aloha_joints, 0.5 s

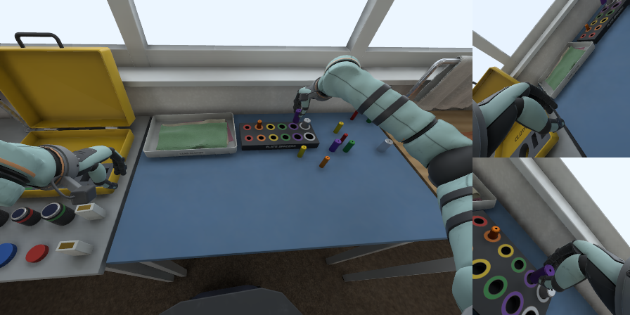R joints 69 62 -42 83 81 -80 56, 675 -310 104, -1 0 -100, 100 0 -1, 16, tips 12 23 105, 19 52 106, 3 53 105. L joints 51 71 -22 142 95 -111 97, 441 206 148, 0 0 -100, -98 17 0, 20, tips 13 -23 105, 18 -55 105, 3 -56 105. Torso joints 149. Base. Head -8 38. Camera 209 -12 491, 60 -11 -79, -14 -99 4
[0.898, 1.247, -0.385, 2.487, 1.660, -1.937, 1.689, 0.25, 0.013, -0.023, 0.105, 0.018, -0.055, 0.105, 0.003, -0.056, 0.105, 1.208, 1.085, -0.725, 1.448, 1.409, -1.395, 0.984, 0.20, 0.012, 0.023, 0.105, 0.019, 0.052, 0.106, 0.003, 0.053, 0.105, 0.149, 0.000, 0.000, 0.000, -0.141, 0.663]

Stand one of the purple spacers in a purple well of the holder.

[0.897, 1.247, -0.385, 2.487, 1.661, -1.937, 1.689, 0.25, 0.013, -0.022, 0.104, 0.018, -0.055, 0.105, 0.004, -0.056, 0.105, 1.175, 1.047, -0.731, 1.383, 1.349, -1.316, 0.922, 0.02, 0.015, 0.036, 0.102, 0.018, 0.042, 0.102, 0.004, 0.051, 0.104, 0.149, 0.000, 0.000, 0.000, -0.143, 0.664]
